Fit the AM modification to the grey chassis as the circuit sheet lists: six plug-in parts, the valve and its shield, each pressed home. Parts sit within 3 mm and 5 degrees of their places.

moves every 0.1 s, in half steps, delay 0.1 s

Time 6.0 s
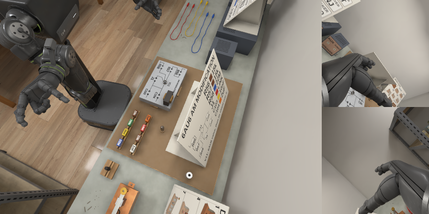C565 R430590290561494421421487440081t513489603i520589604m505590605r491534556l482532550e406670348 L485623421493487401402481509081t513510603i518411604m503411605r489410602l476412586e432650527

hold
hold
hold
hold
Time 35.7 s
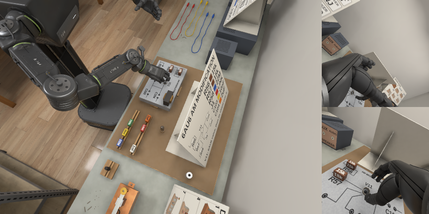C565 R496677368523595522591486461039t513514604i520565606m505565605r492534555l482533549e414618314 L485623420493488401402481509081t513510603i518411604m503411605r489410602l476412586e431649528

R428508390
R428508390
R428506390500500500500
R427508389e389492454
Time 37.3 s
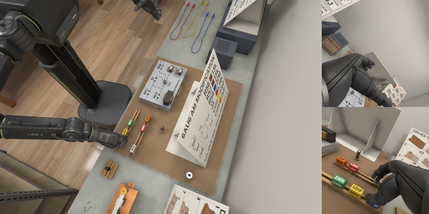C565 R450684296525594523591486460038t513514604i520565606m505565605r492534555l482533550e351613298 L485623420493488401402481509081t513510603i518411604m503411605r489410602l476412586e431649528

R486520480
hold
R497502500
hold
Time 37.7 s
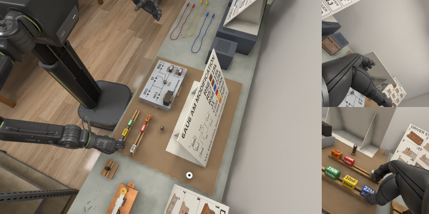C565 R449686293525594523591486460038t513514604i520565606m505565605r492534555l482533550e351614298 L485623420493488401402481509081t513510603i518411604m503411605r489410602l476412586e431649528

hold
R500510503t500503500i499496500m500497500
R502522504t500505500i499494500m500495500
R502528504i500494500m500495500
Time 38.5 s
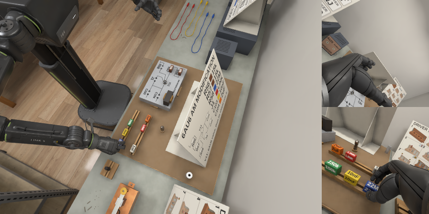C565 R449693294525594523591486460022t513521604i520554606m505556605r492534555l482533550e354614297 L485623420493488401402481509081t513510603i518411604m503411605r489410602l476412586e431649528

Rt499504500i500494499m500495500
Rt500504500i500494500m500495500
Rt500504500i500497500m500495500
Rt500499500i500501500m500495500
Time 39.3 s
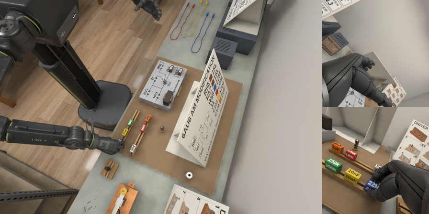C565 R449693294525594523591486460013t513524605i520549606m505550605r492534555l482533549e355615297 L485623420493488401402481509081t513510603i518411604m503411605r489410602l476412586e431649528

R499460504t501513496i499493497r500500497
R504438514t501513496i498492497m499494497l501500498
R512426532m499494498r500500498
R526432562r500500498l500500498
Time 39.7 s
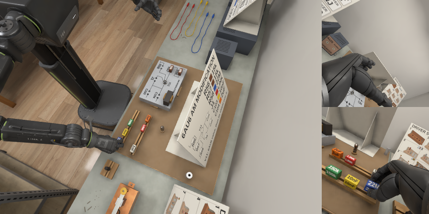C565 R450685295525594523590486460012t512525604i520548605m505549605r492534552l483533547e351613298 L485623420493488401402481509081t513510603i518411604m503411605r489410602l476412586e431649528

R539446589
R550468610i499492498r500500498l500500498
R555484619
R556494622r500500498l500500498e584498491
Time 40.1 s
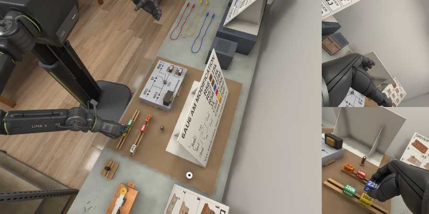C565 R458678312524594522591486460012t512525604i520548606m505549605r492534550l482533545e357613297 L485623420493488401402481509081t513510603i518411604m503411605r489410602l476412586e431649528

R554498624e598496497
R556498622
R556498622501498498500t503513496r499501499l500501499
R556500622
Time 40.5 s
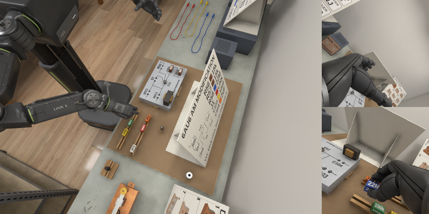C565 R468678333524594523591486460012t512525604i521548606m505549605r492534548l482533543e374613297 L485623420493488401402481509081t513510603i518411604m503411605r489410602l476412586e431649528

R554500624
R554498624e620514538
R554498624r500501499l500501500e623510548 Le500504497
R553498622e619508555
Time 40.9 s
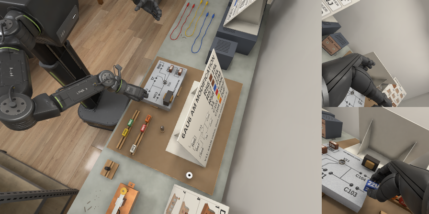C565 R478678354524594523591486460012t512524604i521548606m505549605r491535548l482534543e395615303 L485623420493488401402481509081t513510603i518411604m503411605r489410602l476412586e431649528

R553500622e615514565
R554498621e610512574
R554498621
R553498620
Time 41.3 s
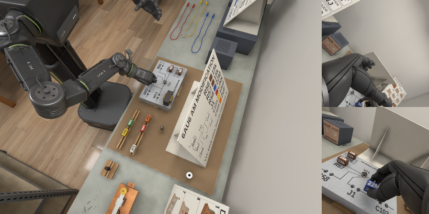C565 R488678375524594523591486460012t512524604i521548606m505549605r492535547l482535543e414617315 L485623420493488401402481509081t513510603i518411604m503411605r489410602l476412586e431650527

R549500614
R543502600e570514584
R537506582e555512574
R526514559e538510557
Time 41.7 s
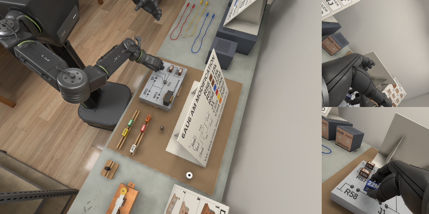C565 R496679393524594523591486461012t513524604i521548606m505549605r492535547l482535543e427620329 L485623420493488401402481509081t513510603i518411604m503411605r489410602l476412586e431650527

R517520538e524518542
R507516519
R502508507
hold
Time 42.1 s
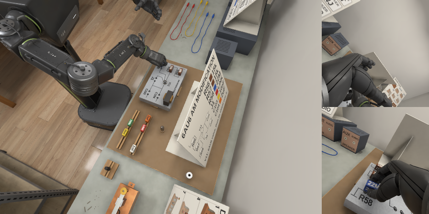C565 R499682399524594523591486461012t513524604i521548606m505549605r492535547l482535543e430622334 L485623420493488401402481509081t513510603i518411604m503411605r489410602l476412586e431649527

hold
R498500496505510504500
R501504493508516507500
R501508493508516507500
R498512496
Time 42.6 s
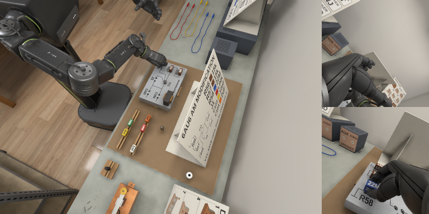C565 R499682398524594524589489455012t513524604i521548606m505549605r492535547l482535543e430623335 L485623420493488401402481509081t513510603i518411604m503411605r489410602l476412586e431649527

R497512497
R497512500500500500500
R498510499
hold
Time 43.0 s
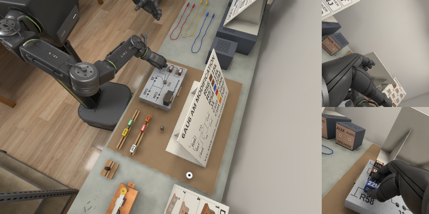C565 R499684398523594525588491453011t513525604i521548606m505549605r492535547l482535543e430625335 L485623420493488401402481509081t513510603i518411604m503411605r489410602l476412586e431649527

hold
hold
R498508499t502516495i497490496m500494497r500501500
R497512500t503525491i496486494m500489495
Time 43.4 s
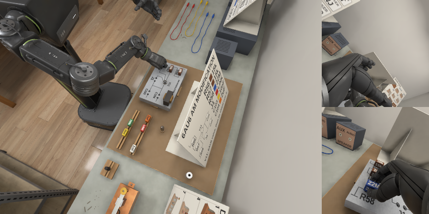C565 R499685398523594525588491453011t513525604i521548606m505549605r492535547l482535543e430625335 L485623420493488401402481509081t513510603i518411604m503411605r489410602l476412586e431649527

R497520500t504529487i496484492m499487493
R499528502t504530487
R500532500
R500532500t504528488
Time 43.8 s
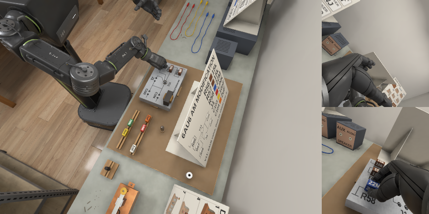C565 R499686398524594525588490453010t512526604i516548605m503549605r492536547l482535543e430626336 L484622421493488401402481509081t513510603i518411604m503411605r489410602l476412586e431649527

R501526498
hold
R500512497e502498501
R498500496e503490500
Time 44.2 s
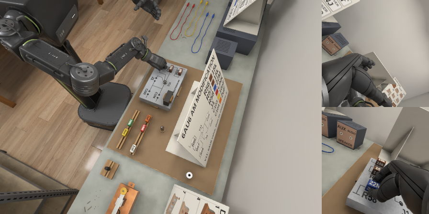C565 R499687398524594525588490453010t511526604i515548605m503548604r492536547l482535543e430627336 L484622420493488401402482509081t513510603i518411604m503411605r489410602l476412586e431649527

R497496495
R497494495
hold
hold
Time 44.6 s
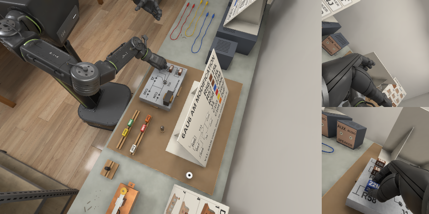C565 R499686398523594525588491453010t511525604i515548605m503548605r492536547l482535543e431625336 L485623421493488401402481509081t513510603i518411604m503411605r489410602l476412586e431650527

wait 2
Rt503516495i501491497m501493497
R497498495t500499500i500499500m500499500
Ri500501500m500501500
R497492495t500499500i499502500m499502500
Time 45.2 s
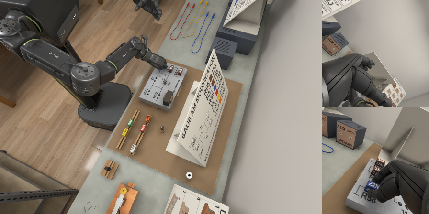C565 R499686398523594525588491453014t511523604i515549605m503549605r492536547l482535543e430625336 L485623420493488401402481509081t513510603i518411604m503411605r489410602l476412586e431650527

R495478496t500499500i499502500m499502500
R495460490t500499500i499503500m499503500
R489452470t500493500i501510500m501509500r500500501l500499502
R483452440t501490500i503514500m502513500r500498505l501498503
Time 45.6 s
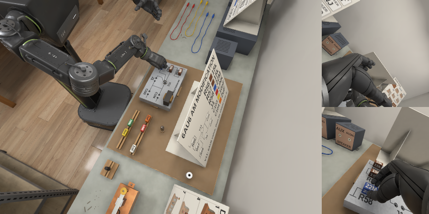C565 R499681396523594525588491453020t511521605i515553605m502554605r492536547l482535543e430622333 L485623420493488401402481509081t513510603i518411604m503411605r489410602l476412586e431649527

R474468408500498500500t501493500i504512500m502511500r500499504l500498504e451472426
R468484385498496499500e434474414
R464498371i502502500m501503500r500498503e421478411
R464504368497496497500t501500500m501501500r500498503l501500501e413484414
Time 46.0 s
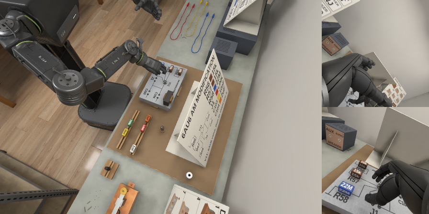C565 R494677378524594524588490454039t512514605i519565605m504565605r492534552l481533547e419618319 L485623420493488401402481509081t513510603i518411604m503411605r489410602l476412586e431649528

R464508368i501500500l501500501
R462508369498496499500l501500501
R464508368r500501501l500500501
R462508367498498499500l500500502e407486449
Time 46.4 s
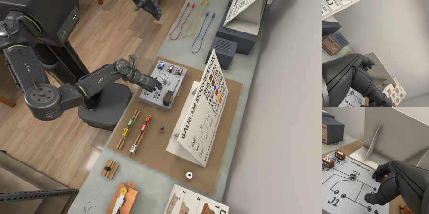C565 R488679356524594524589488456039t513514604i520565605m505565605r492533554l482533548e403617306 L485623420493488401402481509081t513510603i518411604m503411605r489410602l476412586e431650528

R464508368497498497500r500501501
R462508369497496497500
R462508369
R464510371498496499500
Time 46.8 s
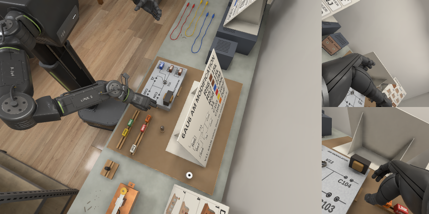C565 R482680333525594523590487458039t513514605i520565605m505565605r492534555l482533550e387615300 L485623420493488401402481509081t513510603i518411604m503411605r489410602l476412586e431649527

R467510382
R471516399498498499500
R478522425e480498496
R485528450e493502499
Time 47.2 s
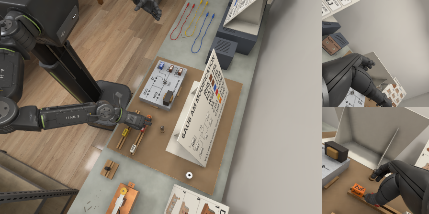C565 R476683314525594523591486460039t513514605i520565605m505565605r492534555l482533550e378614298 L485623420493488401402481509081t513510603i518411604m503411605r489410602l476412586e431649527

R493522475e500502500
Re504504501
hold
hold
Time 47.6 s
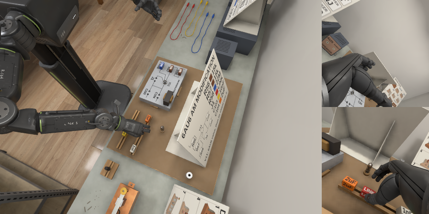C565 R476686311525594523590486460039t513514605i520565605m505565605r492534555l482533550e377614298 L485623420493488401402481509081t513510603i518411604m503411605r489410602l476412586e431649527

hold
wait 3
R499498504
hold
hold
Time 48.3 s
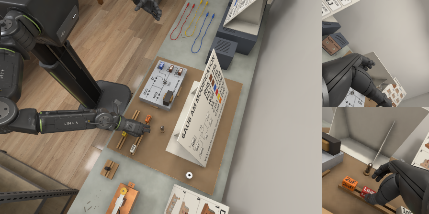C565 R476686311525594523590486460039t513514605i520565605m505565605r492534555l482533550e378614298 L485623420493488401402481509081t513510603i518411604m503411605r489410602l476412586e431649527

hold
R497512503t500503500i500497500m500497500
R496524502t500505500i500495500m500495500
R496532502497500500500t500505500i500495500m500495500
R497528500t500505500i500495500m500495500
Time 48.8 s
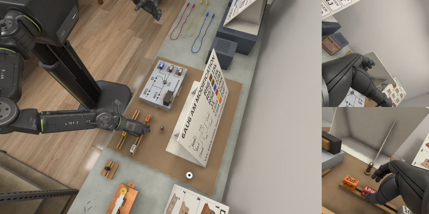C565 R476689311525594523591486460032t513517605i520561605m505561605r492534555l482533550e378616298 L485623420493488401402481509081t513510603i518411604m503411605r489410602l476412586e431649527

R497524500t500504500i500495500m500495500
R497518500500500500500t500504500i500495500m500495500
R499510502t500504500i500494500m500495500
Rt500505500i500494500m500495500
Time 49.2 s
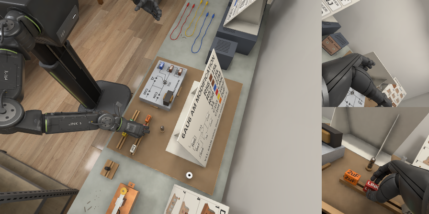C565 R475693311525594522591486460021t513522605i520555606m505556605r492534555l482533550e379618298 L485623420493488401402481509081t513510603i518411604m503411605r489410602l476412586e431649527

Ri500494500m500495500
Rt500505500i500494500m500495500
Rt499500500i500499500m500495500
Rt500503499i500497499m500499499
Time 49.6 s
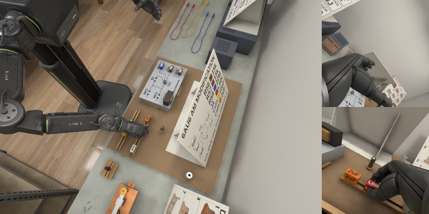C565 R476693311525594522591486460014t513524605i520550606m505551606r492534555l482533550e379618298 L485623420493488401402481509081t513510603i518411604m503411605r489410602l476412586e431649527

Rt501509497i499495498m500498498r500500499l500500499
R499496502t501514496i499493497m500496497r500500497l500500498
R499480502t501514496m500495498l501500498
R499460504l501501498
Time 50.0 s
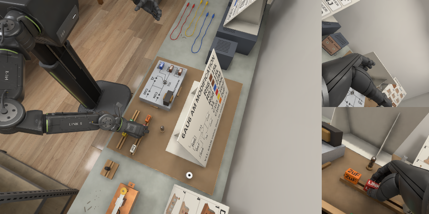C565 R476693311525594522591486460012t513525604i520549605m506550605r492534554l482533549e379618298 L485623420493488401402481509081t513510603i518411604m503411605r489410602l476412586e431649527

R500440516r500500498l501501498
R504428532m499495498r500500498e493472496
R510434564e510478501
R518448595t502513496r500500498l500500498e530486505
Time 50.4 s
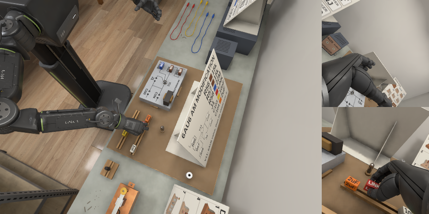C565 R476683314525594522590486460012t512526604i520549605m505550605r492534551l483534546e378614298 L485623420493488401402481509081t513510603i518411604m503411605r489410602l476412586e431649527

R523470617e553498512
R526484626e569504518
R527496631r500500498l500500498
R527498631
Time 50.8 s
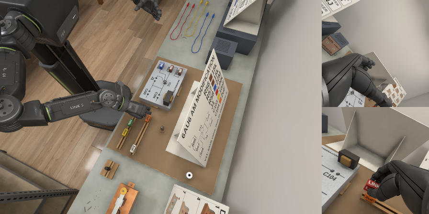C565 R480678333525594522591486460012t513526604i520550605m505550605r492534550l482534545e388614300 L485623420493488401402481509081t513510603i518411604m503411605r489410602l476412586e431650527

R524500632
R524500632e591518544
R523500629500498500500r500501499l500501500e593514551
R523502623e591514557
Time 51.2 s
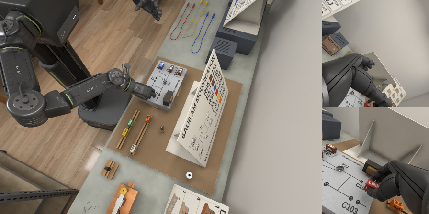C565 R485678356524594522591486460012t513526604i520550605m505550605r492534548l482534543e403617307 L485622420493488401402481509081t513510603i518411604m503411605r489410602l476412586e431649527

R519506609e578514554
R515508590
R510514564r499501499
R507518543
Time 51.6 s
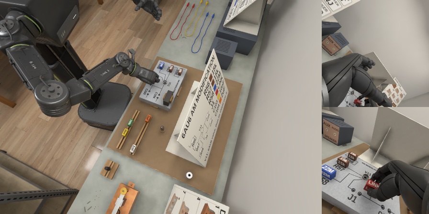C565 R489680374524595522591486461012t513526604i520550605m505550605r492535547l482535543e415619316 L485623420493488401402481509081t513510603i518411604m503411605r489410602l476412586e431650527

R502516523
R499508510
hold
hold
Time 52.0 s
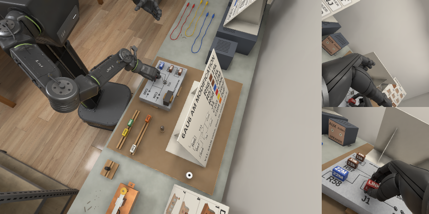C565 R490682378524594522591486461012t513526604i520550605m505550605r491535547l482535543e417621318 L485623420493488401402481509081t513510603i518411604m503411605r489410602l476412586e431650527

hold
hold
hold
R497500497
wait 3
R498500499499508507500
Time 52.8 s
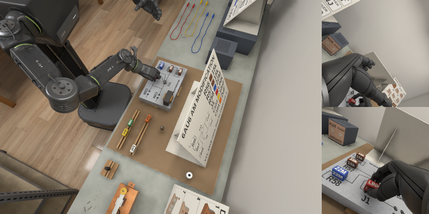C565 R490682378524594522591486461012t513526604i520550605m505550605r491535547l482535543e417621318 L485623420493488401402481509081t513510603i518411604m503411605r489410602l476412586e431650527

R500502497498514511500
R498504499498514511500
R498508499
R498510499
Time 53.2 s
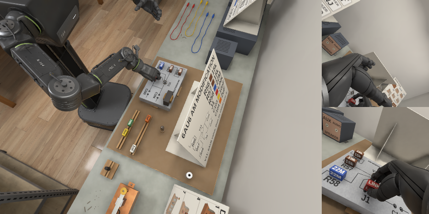C565 R490683378520596520589491455012t513526604i520550605m505550605r491535547l482535543e419621319 L485623420493488401402481509081t513510603i518411604m503411605r489410602l476412586e431650527

R498512499
R497508500
hold
R497502500
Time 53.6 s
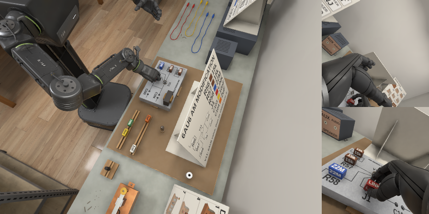C565 R490685378520596520589491454012t513526604i520550605m505550605r491535547l482535543e419622320 L485623420493488401402481509081t513510603i518411604m503411605r489410602l476412586e431650527

hold
hold
R497502500t503516495i498491497m500493497r500501500
R497508500t504525490i497486495m500488494r500500501
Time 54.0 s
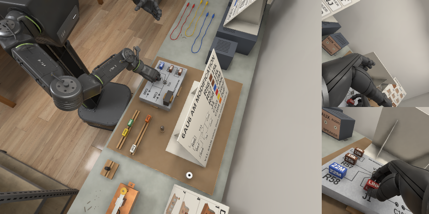C565 R490685378520596520589491454012t513526604i520550605m505550605r491536547l482535543e419622320 L485623420493488401402481509081t513510603i518411604m503411605r489410602l476412586e431650527

R500516500t505531485i497483493m499485492
R502524501e506506508
R500526503t504532485r500501499e506512511
R502530501i495483493e506514511
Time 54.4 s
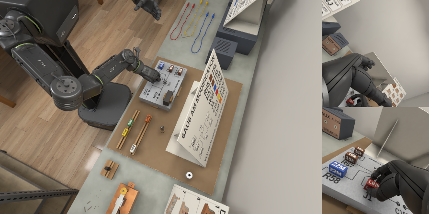C565 R490687378521596520589490455010t514526604i523548605m503549604r491536548l482535543e420623320 L484622420493488401402482509081t513510603i518411604m503411605r489410602l476412586e431649527

R502530501t503531485i494484493e505516510
hold
R499512502
R498500496
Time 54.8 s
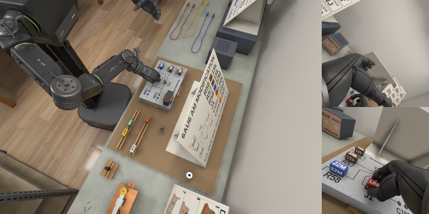C565 R490687378521596520589490455010t512528604i518550605m503550604r491536547l482535543e420623321 L484622421493488401402482509081t513510603i518411604m503411605r489410602l476412586e431649527

R498492496
R497488495
R497488495
hold
